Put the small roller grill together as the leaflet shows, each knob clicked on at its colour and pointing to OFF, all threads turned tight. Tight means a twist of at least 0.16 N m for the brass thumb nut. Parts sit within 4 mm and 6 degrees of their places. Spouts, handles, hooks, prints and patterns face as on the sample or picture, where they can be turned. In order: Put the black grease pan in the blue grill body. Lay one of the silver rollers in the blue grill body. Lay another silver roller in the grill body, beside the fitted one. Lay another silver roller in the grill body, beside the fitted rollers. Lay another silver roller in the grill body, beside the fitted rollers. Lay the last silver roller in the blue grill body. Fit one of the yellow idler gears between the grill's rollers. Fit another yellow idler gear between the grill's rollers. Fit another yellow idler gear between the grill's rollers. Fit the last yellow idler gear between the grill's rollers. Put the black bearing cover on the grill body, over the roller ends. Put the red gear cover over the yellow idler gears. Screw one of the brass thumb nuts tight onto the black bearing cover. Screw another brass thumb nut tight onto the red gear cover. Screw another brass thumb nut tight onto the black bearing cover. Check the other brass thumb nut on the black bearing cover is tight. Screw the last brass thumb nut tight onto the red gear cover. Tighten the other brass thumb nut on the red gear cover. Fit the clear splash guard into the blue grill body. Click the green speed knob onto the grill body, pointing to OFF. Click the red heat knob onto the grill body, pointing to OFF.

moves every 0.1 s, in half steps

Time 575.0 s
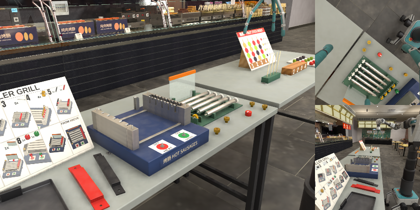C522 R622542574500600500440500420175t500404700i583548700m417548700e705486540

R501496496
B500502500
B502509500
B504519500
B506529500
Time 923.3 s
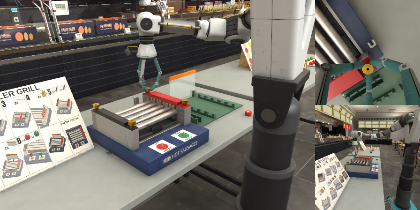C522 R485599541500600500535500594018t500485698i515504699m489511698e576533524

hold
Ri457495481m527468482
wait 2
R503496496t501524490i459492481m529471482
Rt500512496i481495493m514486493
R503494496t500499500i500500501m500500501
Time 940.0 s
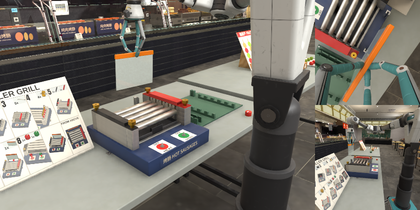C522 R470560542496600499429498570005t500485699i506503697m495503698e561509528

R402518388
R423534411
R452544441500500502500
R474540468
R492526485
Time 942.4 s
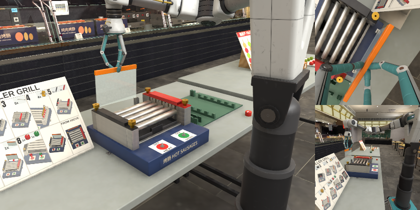C522 R454572526496600499429498570005t500485698i506503697m495503698e547515520

R502514498
R506508501
R508504503
R506502501502500498500
R501504496
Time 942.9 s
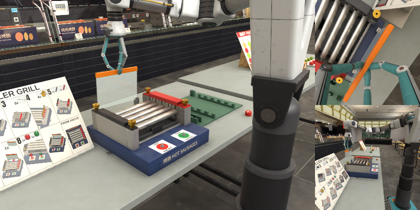C522 R455574527497600499429498570005t500485698i506503697m495503698e548516520

R495506491505500497500
R493508491505500497500
R495512491505500497500
R495516491505500497500
R497524492
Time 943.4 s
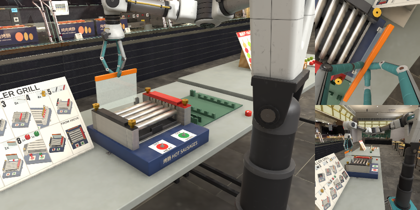C522 R454577526499600502429498570005t500485698i506503697m495503698e546516519

R497532492
R499538494502500498500
R499538494
R499534494e497510494
R499528496e497508495
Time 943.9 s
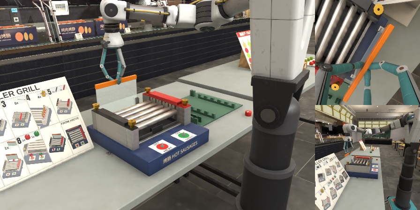C522 R453585525500600503429498570005t500485698i506503697m495503698e545519517

R501520496t500532486i488478491e498504498
R501514496
hold
hold
hold
hold
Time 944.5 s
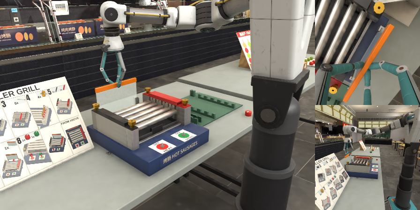C522 R453588525500600503429498570006t500485698i506503698m495503698e545520517

Rt500517494i493490496m507490496
Rt500500501i500500501m500500501
Rt500499500i501500500m499500500
Rt500498500i501500500m498500500
Rt500499499i502500499m498500499
Rt500499499i503501499m497501499
Rt500493500i511506501m488506501
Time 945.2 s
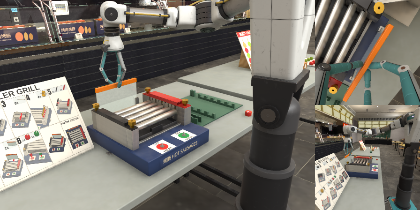C522 R453588525500600503429498570013t500481699i509505698m492505698e545520517

Rt500491500
Rt500494501i508505502
Rt500500501i504502501m497502501
Rt500504500m498501500
Rt500503500m499501500
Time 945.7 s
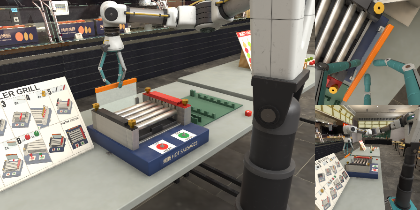C522 R453588525500600503429498570032t500476699i519511700m481511699e545520517

hold
hold
hold
R502494498i501501500m499500500
R504476499t500498500i502501500m498501500
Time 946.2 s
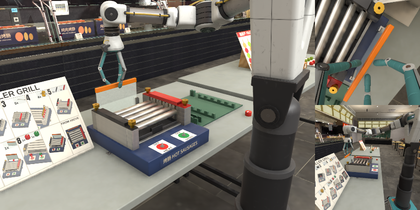C522 R453588525500600503429498570033t500477699i520512700m480511699e545520517

R512452502500498500500
R541434510502486500500
R578430519502470502500
R618440524501450504500
R648456528501434506500
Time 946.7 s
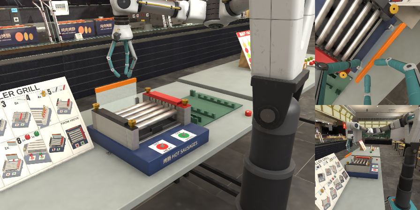C522 R465577529498600504418496557036t500475699i521512700m479512699e555517523

R666474527503420506500e681484567
R672492524503412506500
R673512518501406508500
R672528514499404508500
R664550509497402508500
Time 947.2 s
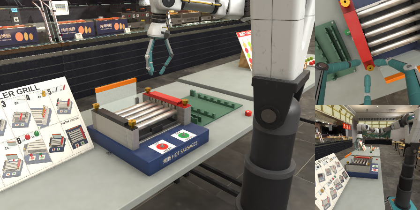C522 R497578533490599501401490501037t500475699i521512700m479512699e592515534

R657570503497402508500
R640594497497406508500
R620614490497410508500
R591634482495418505500
R564648475495428505500
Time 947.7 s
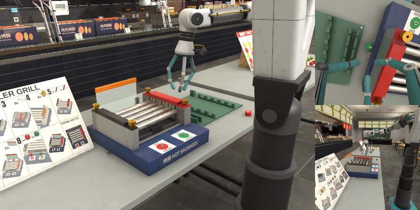C522 R522598532487599491418484444037t500475699i521512700m479512699e620511531

R532652470497448504500e508536487
R511646465498468502500e487544490
R498620469500484502500e477546491
R491590475
R494554483
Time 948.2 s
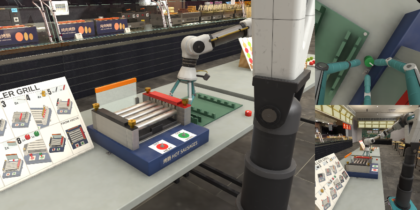C522 R524623527488598487431482430037t500475699i521512700m479512699e619519529

hold
R499508494
hold
hold
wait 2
R499508496
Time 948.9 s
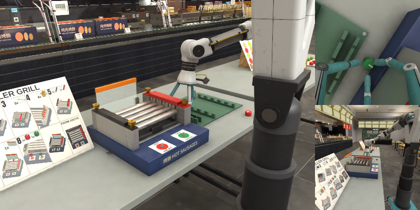C522 R523625526487598487431482430037t500475699i521512700m479512699e618521529

R495518493
R493528491
R493530489
R495526489
R497520492
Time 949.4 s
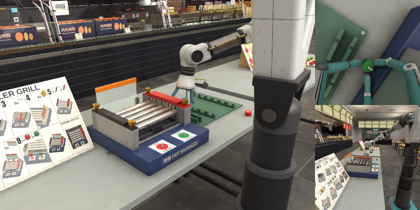C522 R522630525487598487431482430036t500475699i521512700m478512699e616524528

R497516494
R495514493i500501500
hold
R497504494i500502500m500502501
Ri500503500m500503501
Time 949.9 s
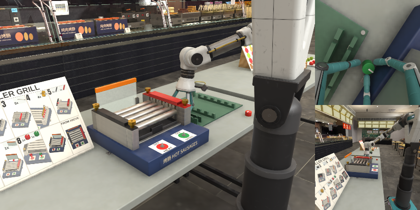C522 R522633525487598487431482430036t500475699i521510699m478510700e615525527

Ri500504500
Rm500504500
hold
Rt500503500i498502500m504501500
Rt500505500i496500500m505499500
Rt500505500i496499500
R497496494502500498500t500505500i496499500m505499500
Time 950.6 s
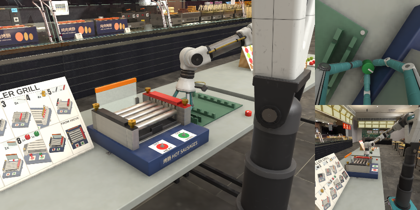C522 R522633524487598487431482430028t500480700i519509699m482509700e615526527

Rt500501500i499501500m502500500
Rt500505498i492498498m508497497
Rt500510496i486494495m515493494
Rt500514495i482492494m518491493
Ri482493494m517492494
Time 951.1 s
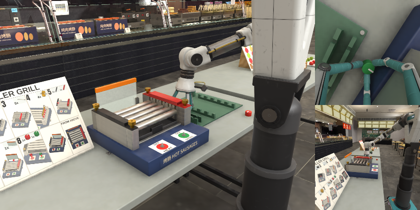C522 R522633524488598488431483430024t500482698i518508699m483508699e615526527

hold
Rt500511497m517492494
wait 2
Re505508497
Re510524487
Re513540478
Re516550470
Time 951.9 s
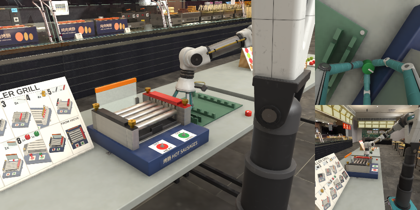C522 R522633524488598488431483430024t500482698i518508699m483508699e616529526

Re515558466
Re515562462
Re512566457
Re511568453
Re507572447
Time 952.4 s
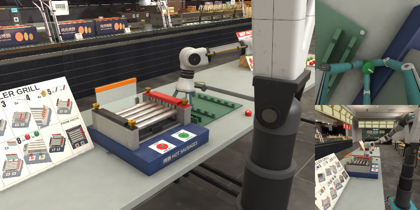C522 R522633524488598488431482430024t500482698i518508699m483507699e619540519

Re502574442
Ri482494494m518494494e499576437
Re493576432
Re486578429
R503490496e490560442
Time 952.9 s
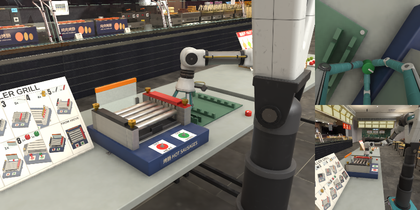C522 R522633524487598488431482430024t500482698i518508699m484508699e618555507

R508476497e501534464
R523458493
R541440483
R561432470
R573426456
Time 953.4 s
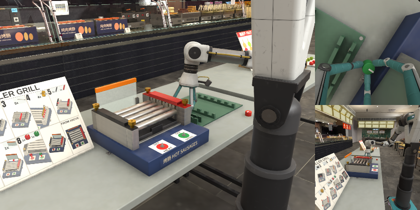C522 R526626522488599488430483430024t500483698i518509699m484509699e623557503

R579428438500514500500
R581434422498534500500t500510497m517491494e599474467
R573442407498558500500e593496440
R561448393498580500500e578518416
R536458384500594500500i481493493e546546399
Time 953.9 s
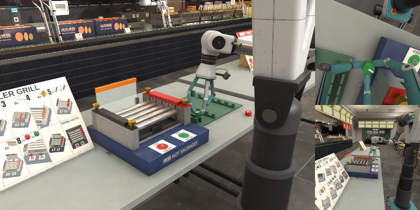C522 R541613508484598491416482450024t500483698i517509699m483509699e640554495

R507468378498604498500e502576383
R472482381498608500500e451602372
R441492389498610500500e409612368
R419500400500606500500
R406506408500598500500m519493493
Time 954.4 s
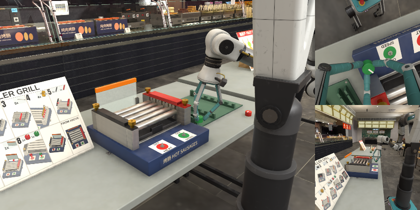C522 R536610487482598503403482517024t500483698i517509699m483508699e632572472

R410508423500578500500
R424508439500556500500
R447504458500532500500
R471502476i482492494
R487500488500506500500
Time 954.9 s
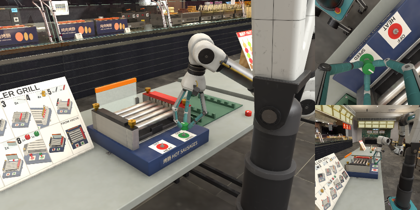C522 R522612477485598509416483551024t500483698i517509699m483509699e613581458

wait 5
R500500498
hold
hold
hold
R500500498
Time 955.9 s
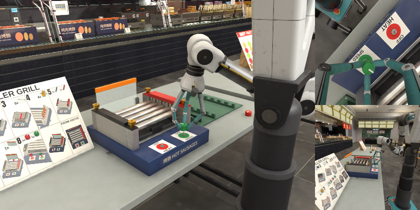C522 R522612476485598509416483552024t500483698i517509699m483509699e613581458

R502506498502504498500
R502512498503506496500
R502518498503506496500
R500520498502504498500
R500520498
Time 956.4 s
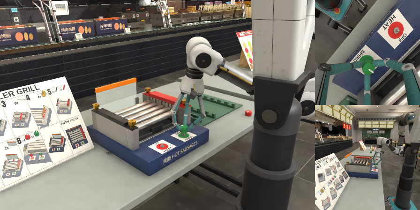C522 R522615477487599510417483554024t500483698i517509699m483509699e613582457

R500520498
hold
R500508498
R500502498
hold
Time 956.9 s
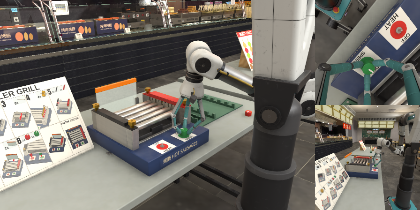C522 R522618477487599511418483554024t500483698i517509699m484509699e614581457

hold
R500502498t500516495i473487489m527488489
R500504498t500519493i468484486m532485486
R500508498t500520493i468484485
R500510498
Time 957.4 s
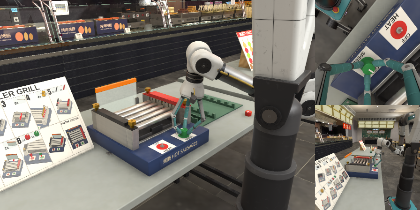C522 R522618477487598511418483554023t500484698i517509698m484509699e614581456

R500512498t500519494i468485486
R500514498
R500516498
R500518498
R500520500
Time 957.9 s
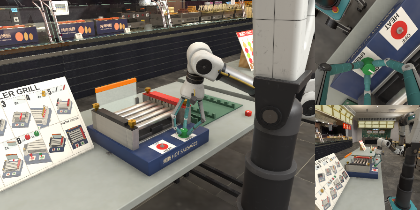C522 R522619477486598511418482554023t500484698i517509698m484509699e615581456

R500524500t500521492i470484487m530483486
R500526500
R500528500
hold
hold
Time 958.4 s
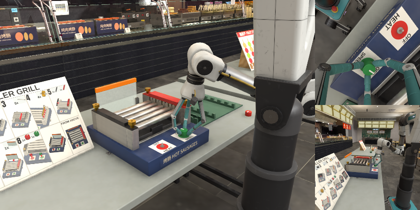C522 R522619477485598511418482554023t500485697i517509697m484510698e616581456

R498526500
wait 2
R498520500
R498514500
R498506500
R498500500
R498496500
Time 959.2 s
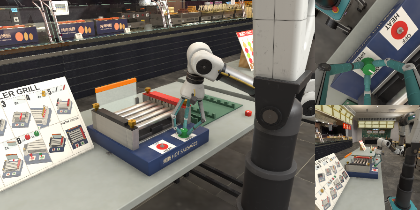C522 R522619477486598511418482554023t500484697i517509698m484509698e615581456

R500490500
hold
hold
R498492498
hold
hold
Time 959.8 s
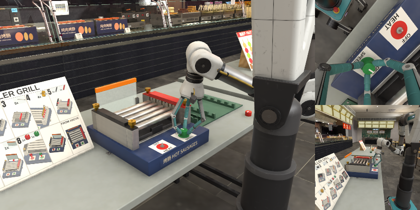C522 R522618477487599511418483554023t500484697i518508698m484509698e614581456

R500496498t500516494i477488491m523488491
Rt500506499i492496498m508496498
R500498498t500499500i501500500m500501500
R500500498t500499500i501501500m499501500
Rt500499499i501501499m499501499
Rt500499499i501501499m498501499
Rt500498500i502502500m498501500
hold
Ri501501501m498501501
Rt500497501i501501501m498502501
R500494498t500496502i501501501
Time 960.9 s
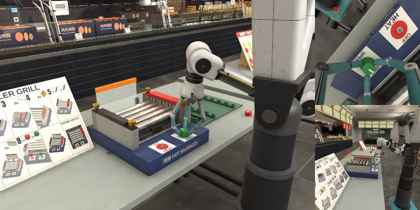C522 R522618477487599511418483554034t500479698i522511699m479511699e614581456

R502476498t500496501m498502500
R506456503i500501500m499501500
R524448519i500501500
R547452541498498498500t500499500
R575466569499496496500
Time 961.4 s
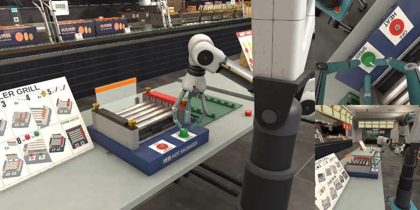C522 R525612479487599511418483554038t500474699i522513699m478513699e614581458

R599480590497496495500
R615490605497494495500
R622498612497494494500
R624502614497492494500
R623506616497492494500e613432546
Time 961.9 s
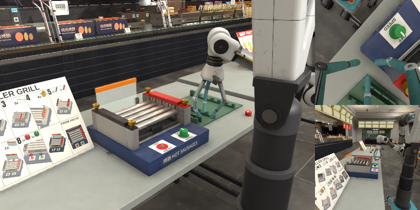C522 R546610499490599507415488551039t500474699i522513699m478513699e632574465

R623508616497492494500e616420552
R621510616497492494500e605420547
R621512616497492494500e586428532
R621514616497492494500
R622516614497492492500
